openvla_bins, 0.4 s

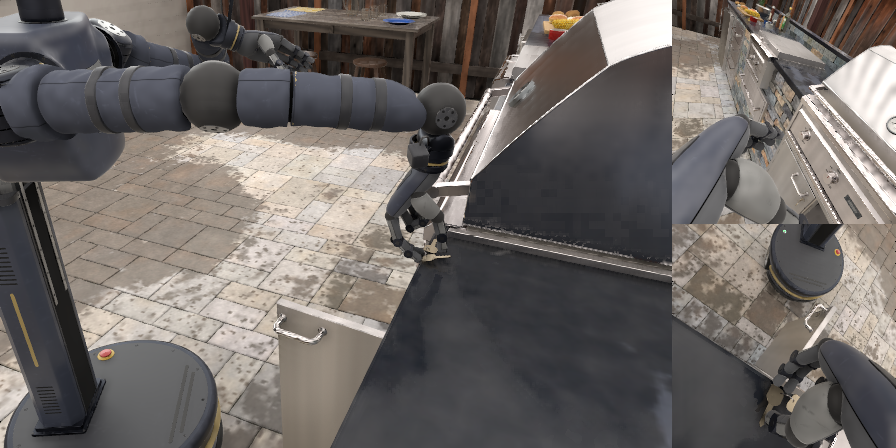R 147 39 822, 46 85 26, -80 27 53, 27, tips 15 26 124, 24 68 126, 6 68 125, -10 40 66, -21 39 59. L -93 -365 1194, 74 67 -8, -47 43 -77, 96, tips 15 12 123, 21 -106 124, 4 -106 125, -13 -107 122, -28 -104 102. Camera 1375, 2 -87 -49

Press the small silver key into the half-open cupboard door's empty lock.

121 131 131 124 135 130 76 128 128 128 128 128 128 128 128 128 128 128 128 128 128 128 128 128 128 128 128 128 255 128 128 128 128 128 128 128 128 128 128 128 128 128 128 128
